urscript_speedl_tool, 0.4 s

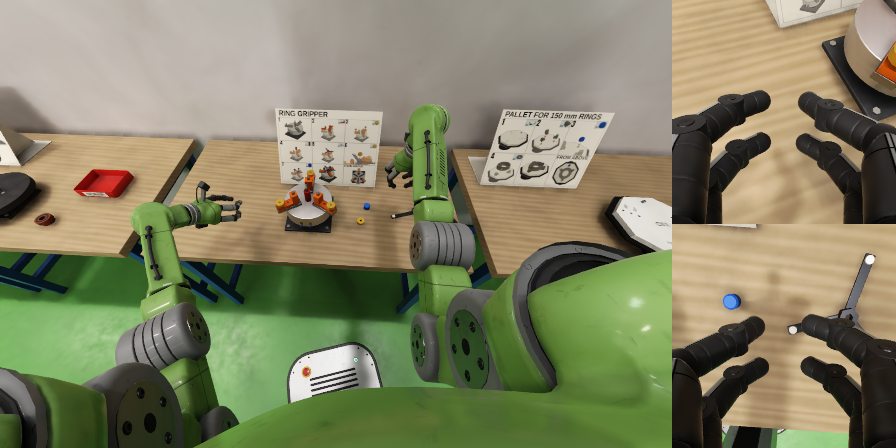R 220 558 555, -2 98 21, 100 1 4, 26, tips 18 -21 146, 18 21 146, -18 21 146, -18 -21 147. L -349 599 476, 33 64 69, 90 0 -43, 19, tips 18 18 147, 18 -18 147, -18 -18 147, -18 18 146. Base. Camera 741, 0 83 56, 100 0 0

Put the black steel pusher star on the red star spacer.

speedl(in_tool([-0.031, 0.172, 0.141, -0.09, -0.33, 0.48]), a=5) # right
rq_move(202) # right
set_thumb([0.000, 0.000, 0.000]) # right
set_index([0.000, 0.000, 0.000]) # right
set_middle([0.000, 0.000, 0.000]) # right
set_ring([0.000, 0.000, 0.000]) # right
speedl(in_tool([0.000, 0.001, 0.000, 0.00, 0.00, 0.00]), a=5) # left
rq_move(215) # left
set_thumb([0.000, 0.000, 0.000]) # left
set_index([0.000, 0.000, 0.000]) # left
set_middle([0.000, 0.000, 0.000]) # left
set_ring([0.000, 0.000, 0.000]) # left
set_base([0.000, 0.000, 0.000])
